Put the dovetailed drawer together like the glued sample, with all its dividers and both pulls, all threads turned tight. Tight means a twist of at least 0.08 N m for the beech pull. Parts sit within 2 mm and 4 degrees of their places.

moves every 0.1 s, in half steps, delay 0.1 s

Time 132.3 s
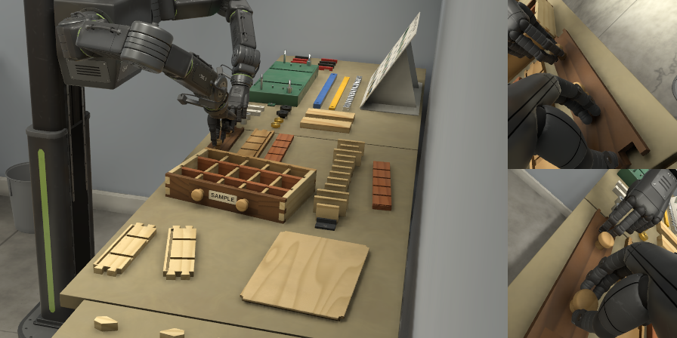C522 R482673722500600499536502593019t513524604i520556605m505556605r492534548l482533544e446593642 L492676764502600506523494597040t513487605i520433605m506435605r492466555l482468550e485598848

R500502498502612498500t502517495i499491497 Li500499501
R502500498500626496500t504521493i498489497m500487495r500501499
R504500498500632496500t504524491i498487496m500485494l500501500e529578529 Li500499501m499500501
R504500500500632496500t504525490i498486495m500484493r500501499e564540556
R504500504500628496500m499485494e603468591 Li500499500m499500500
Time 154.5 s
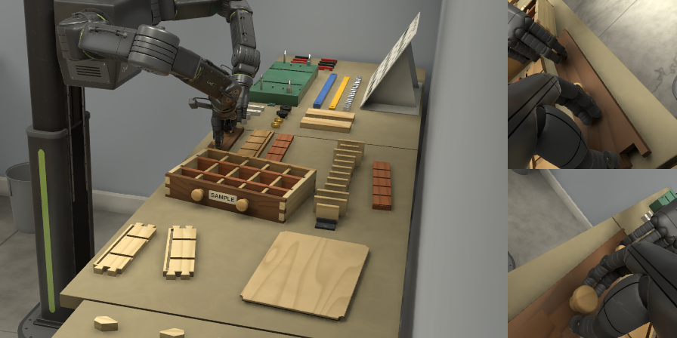C522 R483673721500600498489503599029t513518605i520561606m505560605r491534552l482533548e450596645 L492676763502600506523494597038t513487605i520436605m505436605r492466555l482468550e485599848

R496498504502372502500e564522572
R496498504500404502500m501500500 Li500501500
Rr500500501
Rl501500501 Lm500497501
R500498498500494500500r500500501
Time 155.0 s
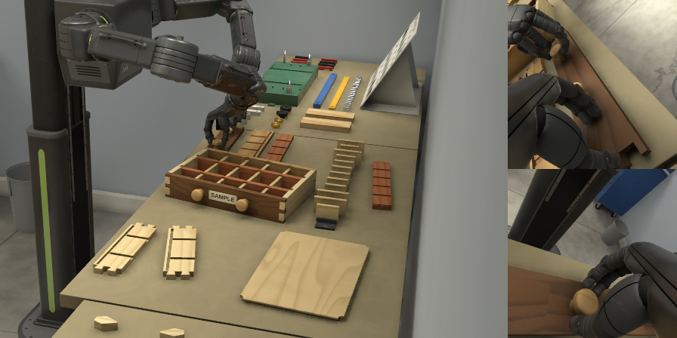C522 R483673722500600499424500564029t513518605i520560605m506560605r491534554l482533549e460602656 L492676764502600506523494597039t513487605i520435605m505435605r492466555l482468550e485599848

Rr500500501
R500500500
hold
Rt500507500i500495500m499495500
R498500500
Ri500495500m500495500
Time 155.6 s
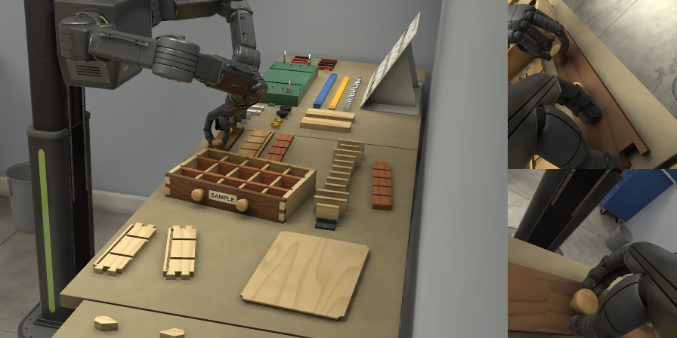C522 R483673722500600499422500562027t513519605i520559605m506559605r491534555l482533550e460602657 L492676764502600506523494597039t513487605i520435605m505435605r492466555l482468550e485599848

Rt500506498i500497499m500498499
Rt501518494i499492498m500493497r500500498l500500498
Rt503527489i498488496m499488495 Li500502501
R500500500500518500500i498487496m499488495r500500498e492492492
R500500500500558500500i498487495r500500498l501500498
R500500498500596498500m500488495r500500498e452480443
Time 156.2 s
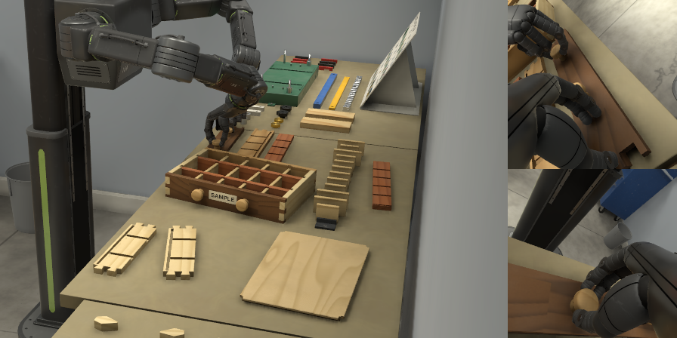C522 R483673722500600499425500566018t513525604i520556605m504556605r491534553l482533548e460602656 L492676764502600506523494597039t513487605i520435605m505435605r492466555l482468550e485599848

R500500498500622498500r500500498l501500498
R498498498502630498500t502524490r500500498l500500498e440454442
R500500500502632498500 Lm500497501
R500500502502620498500r500500498l500500498e486386510
R500498500504594498500
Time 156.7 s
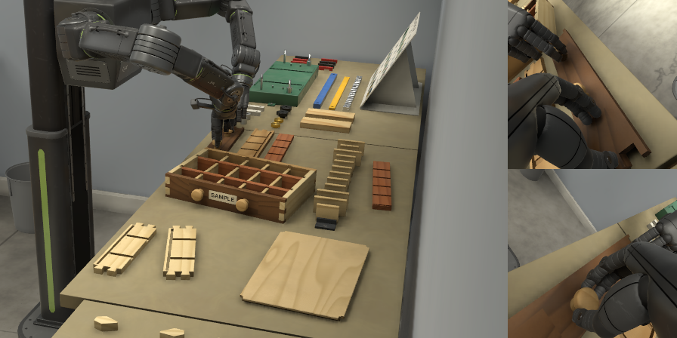C522 R483673722501600498500502600018t514525604i520557605m504556605r492534550l482533545e450595646 L492676764502600506523494597038t513487605i520436606m505435605r492466555l482468550e485599848

R496498502504566502500t501526489i498485496r500501498l500501498e515400552
R494498502504548502500t501527488m500488495e494484500 Li501501500
R496498502502542502500
R500500500500544500500t502526489i499487496r500501499l500501499
R502500498500550498500t504525490i499488496m500489495
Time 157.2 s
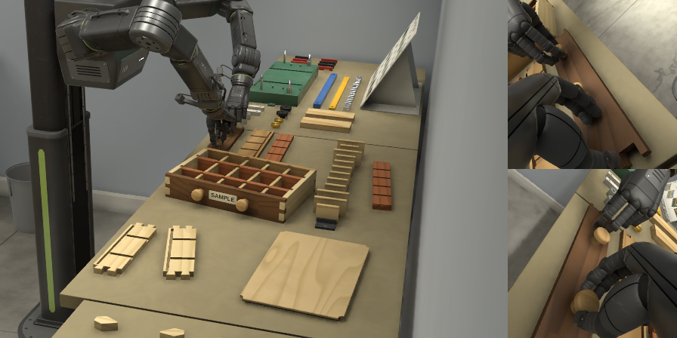C522 R482673722499600500543501590018t511524604i520555605m504556605r492535548l482534543e450582649 L492676763502600506523494597038t513487605i520436605m506435605r492466555l482468550e485599848

R500500500498574498500t504523491i498489496 Li500501500
R500500500498602498500t504522492i498490497m500490496e481610472 Le506502492
R502500500500622496500t504521492 Li500501500
R504498500500632496500t505522492e537576531
R504498500502630496500e566536562
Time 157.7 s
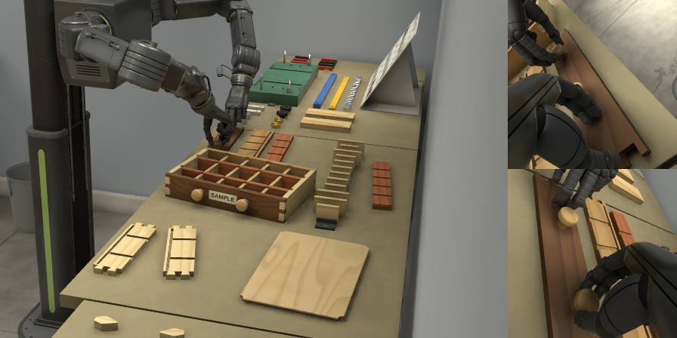C522 R482673722499600499587502550018t512525604i520556605m504556605r492536547l482535543e445602641 L492676764502600506523494597039t513487605i520435605m505435605r492466555l482468550e485599848

R504498504502624496500t503523491i498488496m501489496e601454603 Le504502492
R504498500500594496500e593416608
R504498498496558496500
Lm500496501
Rt506523492i498490497
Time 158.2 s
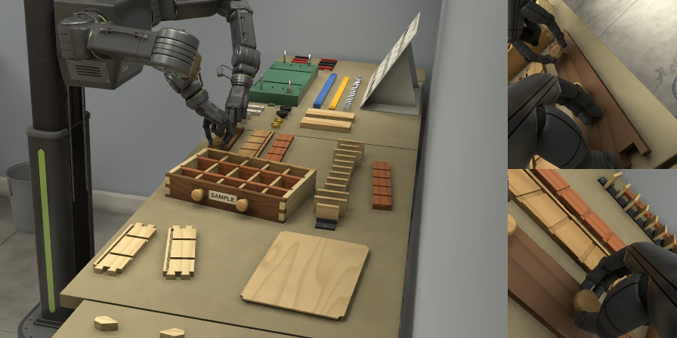C522 R482673722500600501599500484018t511524604i520555605m506556605r492536547l482535543e460598656 L492676764502600506523494597039t513487605i520435605m505435605r492466555l482468550e485598848

hold
hold
R502498500500492500500t502516495i499493498m499494497e498484500
R502498500500480502500t500504499i500498499m500499499e494472498
R500498500500446502500t499500500i500501500m500501500
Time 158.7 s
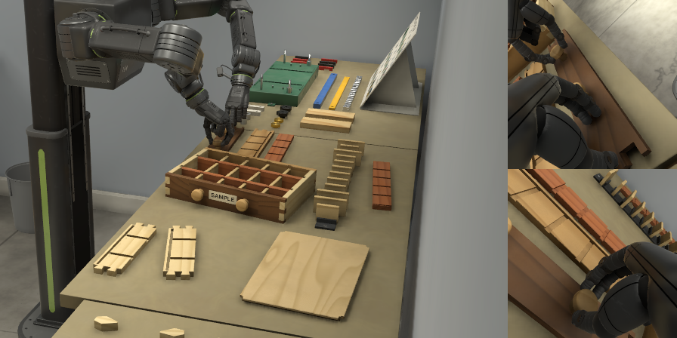C522 R483673722500600500599500484019t513523604i520555605m505555605r492536547l482535543e461596658 L492676764502600506523494597039t513487605i520435605m505435605r492466555l482468550e485598848

R498500500500412502500t499499500i500502500m501502500e448478437 Lm500497501
R498500498500386500500t499499499i500502500m500502500e428496418 Li500502501
R496500496500374500500t499499499i500503500m500503500e422504416
R498500496500368500500t499498499i500503500m500503500e436494438
R498498498502372500500t500498500e463472471
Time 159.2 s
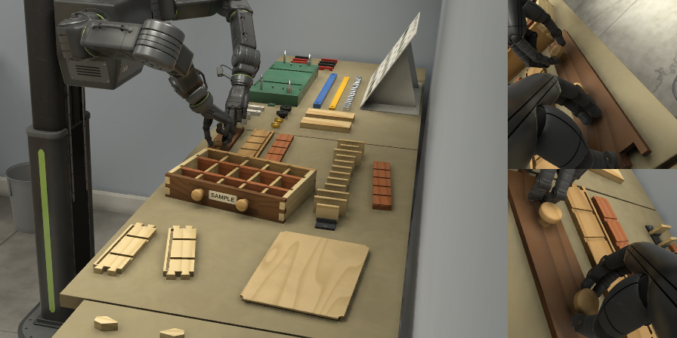C522 R482674722498600498588502547025t512521604i520559605m506559605r492536547l482535543e452593648 L492676764502600506523494597038t513487605i520436606m505435605r492466555l482468550e485598848

R502496500504398498500e488460498
R504494502506428498500
R502494504506452498500 Li500501500
R504496500502462498500i500498500e530422559
R504498500500466498500t500499500i500499500m500499500r500498502l501498502e521454539
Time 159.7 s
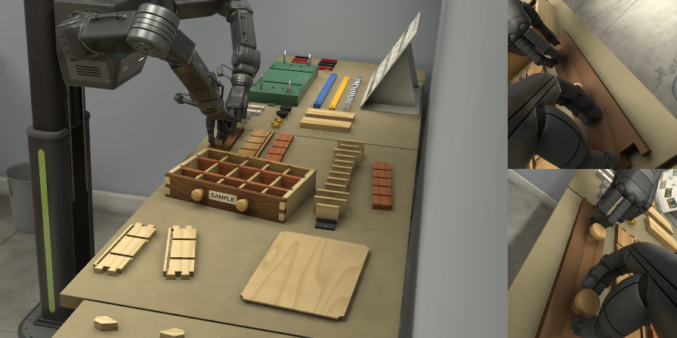C522 R482673722499600500545501590029t512519604i520560605m506561605r492536547l482535543e449584647 L492676763502600506523494597038t513487605i520436605m505436605r492466555l482468550e485598848

R504500500500468498500r500498505l500499504 Lm501496501
R502500500500466500500r500499504l500499503
R498500500500448502500i500501500r500500503l500500505 Lm501497501
R498500498500418502500r500500502
R496498500502392502500
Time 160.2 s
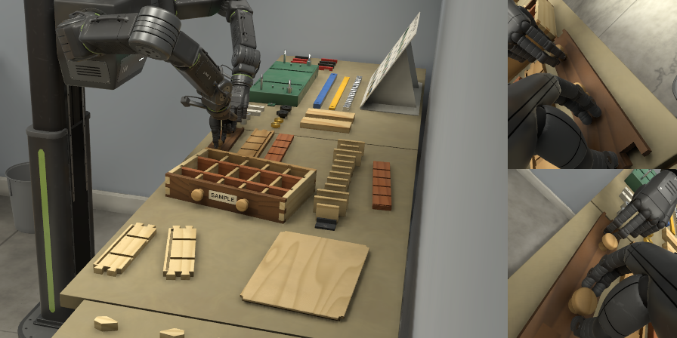C522 R483673722500600498518502598029t512518604i520560605m506560605r492534552l482533548e450586647 L492676764502600506523494597039t513487605i520435605m505435605r492466555l482468550e485598848

R496498502504376502500r500500502e535580525
R496496504504370502500l500500501
R496498504502368502500r500500502e564526570
R498498504502390502500
R498498502502430500500
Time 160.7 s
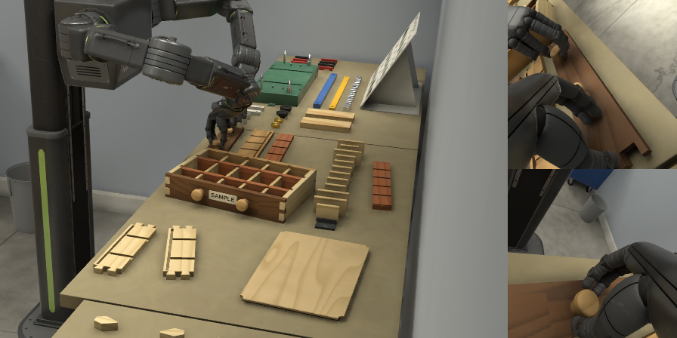C522 R483673722500600499437500578029t512518604i520560605m506560605r492534555l482533550e456602651 L492676764502600506523494597039t513487605i520435605m505435605r492466555l482468550e485598848

R498498502500466500500
Re508496510
hold
hold
hold
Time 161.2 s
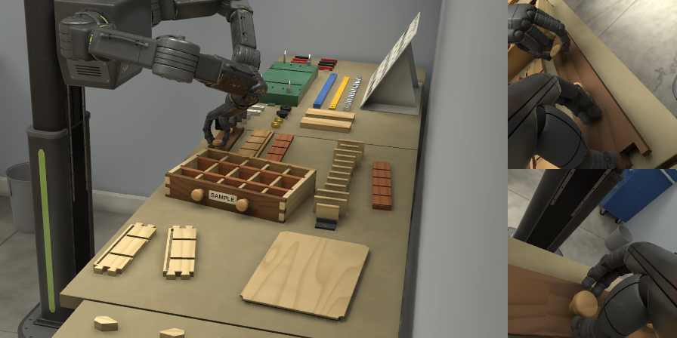C522 R482673722500600500422500562029t512518604i520560605m506560605r492534555l482533550e460602657 L492676764502600506523494597039t513487605i520435605m505435605r492466555l482468550e485598848

Rt501502500i500498500m500498500 Li499501501
Rt501504500i500496500m500496500 Li499501500
hold
Ri500496500m500496500
Rt500499500i499500500m499500500
Rt501514497i499494499m499494498r500500499l501500499
Rt503526491i498488496m499489495r500500497l501500498
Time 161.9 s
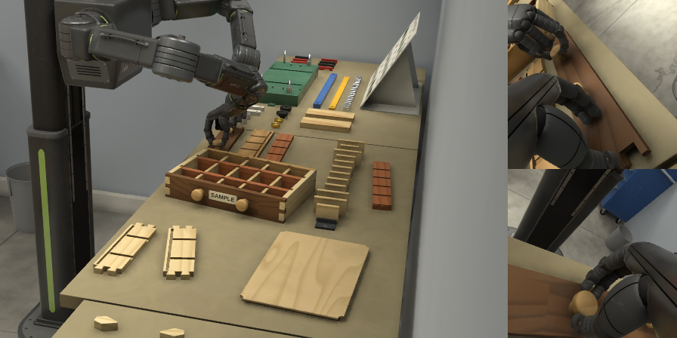C522 R482673722500600499422500562023t513520604i520556605m505556605r492534555l482533550e460602657 L492676764502600506523494597039t513487605i520435605m505435605r492466555l482468550e485598848

Rt503530488i498486495m500486494 Lm500498501
R498500500500508500500t504531487i498485495m500485494l500500498
R500500500500542500500i498484495r500500498l500500498e479494475 Le506500492
R500500498500582500500i498485495r500500498
R500500496500614498500t504532486r500500498l500500498e442476434
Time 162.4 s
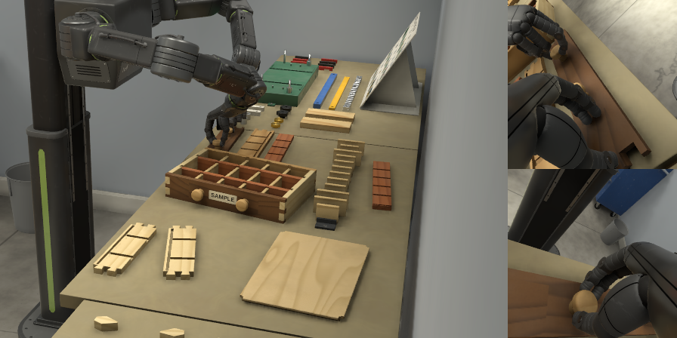C522 R483673722500600499430500571018t513523604i521554605m506554605r492534552l482533547e459602656 L492676764502600506523494597039t513487605i520435605m505435605r492466555l482468550e485598848

R500500496500628498500e440462438
R500500496502628498500t504527489i497487495m498487494r500500498l500501498
R500502496502624498500t504523491i497489496m499489495
R500502498504608498500t503519493i497489496m499490496r500501498l500501498e490408512 Lm501498501
R498500498504586500500t502518494m500489496e501414524
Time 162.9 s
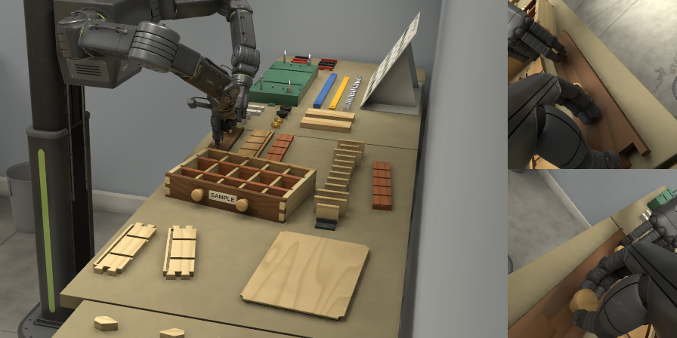C522 R483673722501600498508502600018t514524604i520556605m505555605r492534549l482534544e450593645 L492676764502600506523494597039t513487605i519435605m505435605r492466555l482468550e485598848

R494500500504568502500t501520493i498487496m499488496
R494500502504560502500t501524491i498485495m500487495r499501499l500501499e473546465 Li500502501
R496502500502568500500t501525490i498485495
R498502498500590498500
R502500498498614498500i498487496r500501499e481616476 Le504502494
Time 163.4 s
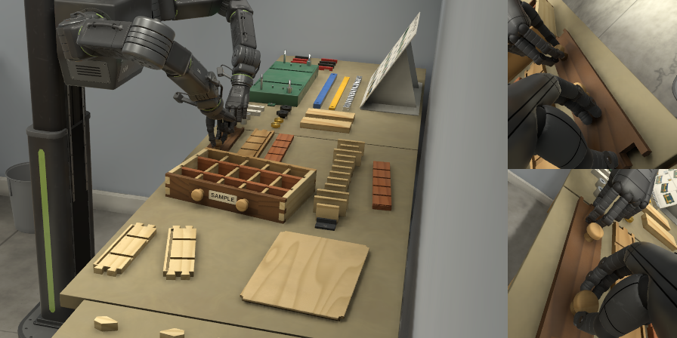C522 R482673722499600500555501583018t511524604i520554605m506555605r491535547l482535543e447590643 L492676763502600506524494597038t513487605i520436606m506435605r492466555l482468550e485598848

R504500498500630496500t505524491e510600508
R506500498500634496500e541572535 Li500501500
R504500500502630496500e572526568 Lm501498500
R504500502500620496500e605438607 Le504500494
R504500500498588496500t503523491i498488496m499488495e593408604
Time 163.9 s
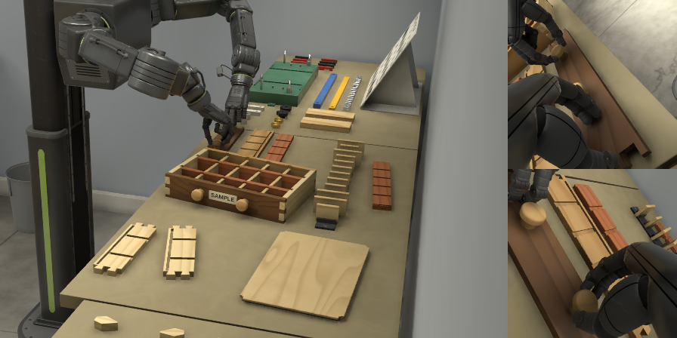C522 R482673722498600501599502512019t512523604i520554605m506555605r492536547l482535543e449608645 L492676763502600506523494597038t513487605i520436606m506435605r492466555l482468550e485598848

Rt504523492 Lm500498500
R504500496t505523492
R502500496498508498500i498490497m499489496 Li499501500
hold
R502500498
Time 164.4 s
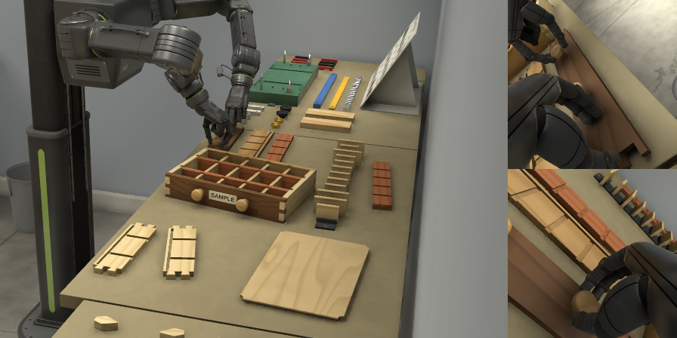C522 R482673722500600500598500482019t513522604i520554605m505554605r492536547l482535543e461597658 L492676764502600506523494597039t513487605i520435605m506435605r492466555l482468550e485598848

hold
R502500500500498500500t501513496i499494498m500495498
R502500500500492500500t500501500i500499500m500499500e500482504
R500500500500470500500t500499500i500501500m500501500e490470492
R498500500500432500500t500499500i500502500m500502500
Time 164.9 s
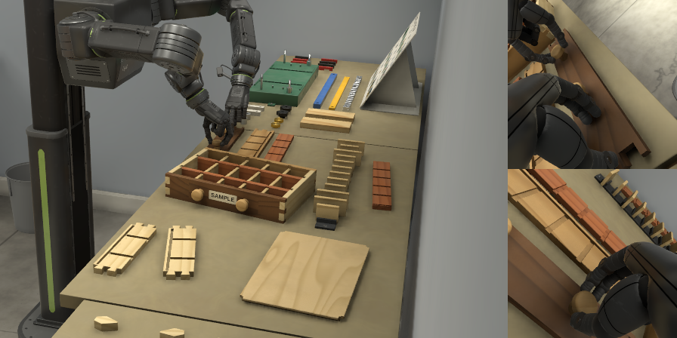C522 R483673722500600500599500484021t514520604i520554605m505554605r492536547l482535543e461596658 L492676764502600506523494597039t513487605i520435605m505435605r492466555l482468550e485598848

R496502498500400500500t500499500i500503500m500503500e438490430 Lm500499501
R496500496500380500500t500498500i500503500m500503500e422504414 Lm500499501
R498500496500372500500t500497500i500503500m500503500e424506420
R498500496500368500500t500498500e445490449
R500498500502382498500e474470483
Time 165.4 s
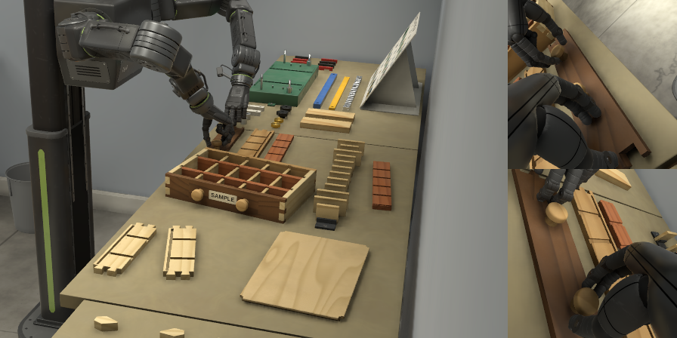C522 R482674722498600498584502553028t514518604i520559605m505559605r492536547l482535543e451593646 L492676763502600506524494597038t513487605i520436605m505436605r492466555l482468550e485598848

R504494502506412498500e496458506
R506494502506440498500
R504496502504458498500m500498500
R502498500500466500500m500499500r500499501l500499501e530426555
R502498500500470500500t499501500m500501500r500497503l501498502
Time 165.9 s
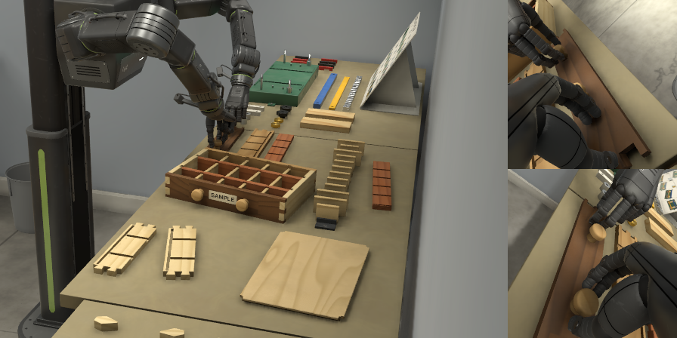C522 R482674722499600500544500590029t514517604i520559605m505559605r492536547l482535543e449584647 L492676764502600506524494597038t513487605i520436605m505436605r492466555l482468550e485598848

R504500500500470498500r500499505l501498503 Li500501501
R502500500500470498500l501498502
R500500500500460500500i500501500r500500502l500499504e479594449
R498500498500430500500m501500500r500500502 Li500501500
R498500498500400500500
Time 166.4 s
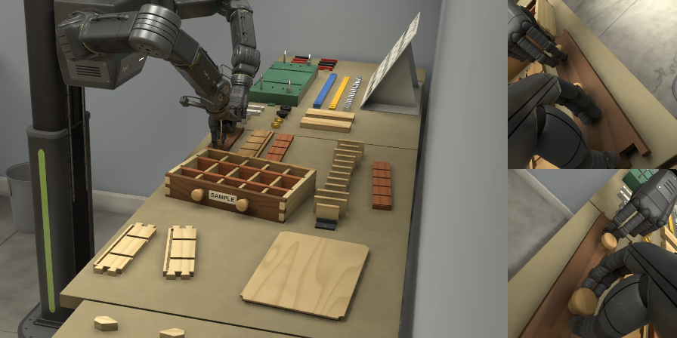C522 R483673722500600499521501598029t513518604i520560605m505560605r492534552l482533547e450585648 L492676763502600506524494597038t513487605i520436606m505436605r492466555l482468550e485598848

R498498500502380502500r500500502l500500502
R498498502502372502500r500500502e547562543
R496498504504368502500e562532564 Lm500498501
R496498504502380502500r500500502
R498498504502416502500r500500501
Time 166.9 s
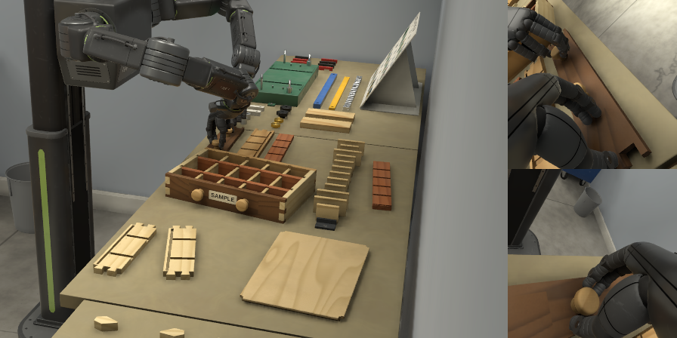C522 R482674722500600499442501581029t513518604i520561605m506560605r492534554l482532549e455602650 L492676764502600506524494597038t513487605i520436605m505436605r492466555l482468550e485598848

Lm499498501
hold
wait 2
Rt500501500m500499500
Rt500505500i500496500m500495500
hold
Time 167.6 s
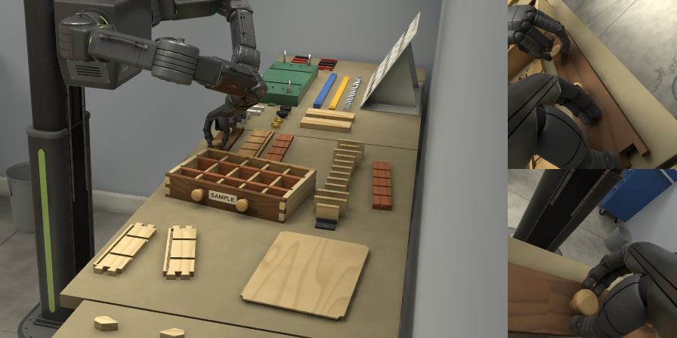C522 R482673722500600500422500563029t513518604i520561605m506560605r492534555l482532550e460603656 L492676764502600506524494597038t513487605i520436605m505435605r492466555l482468550e485598848

Rt500505500i500495500m500495500 Lm500497501
Rt499500500i500495500m499500500
Rt501512497i500495499m499494498
Rt503527489i499488496m499487494r500500498l501501498 Li501500501
Rt503528488m500486494
Rt502526490i498487496r500500497e502492502
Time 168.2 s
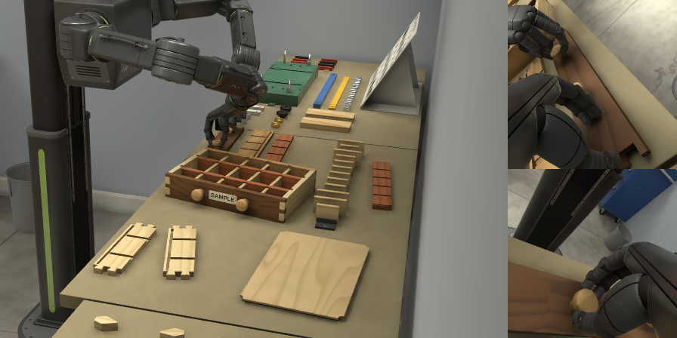C522 R482673722500600500422500563019t513524604i520555605m505555605r492534554l482533549e460603656 L492676764502600506524494597039t513487605i520436605m505435605r492466555l482468550e485598848

R498498500500530498500t502524491m500487495l500500498
R498498498500570498500t502523491i498488496m499488495r500500498 Li501500500
R500500498500606498500t502522492i498490497m499489496r500500498l500500498e446480437 Li500500499
R500500496500626498500t502520493m500490496r500500498
R500498498500630500500t502521493m500489496r500500498l500501498e447446449
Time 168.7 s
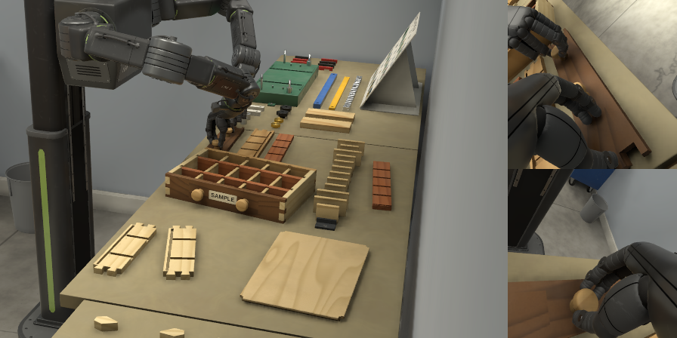C522 R482673722501600499451501587018t513524604i520555605m505555605r492534551l482533546e456602651 L492676764502600506523494597039t513487605i520435605m505435605r492466555l482468550e485598848

R500500498502628498500t502522492i498488496r500500498e465416479 Li500500501m500498501
R500500500504612498500m499488495r500501498l500501498 Li500501501
R500498500504586498500e515372554
R494498504506560502500r500501499e509430532
R494498502504548502500e481522476 Lm501498501
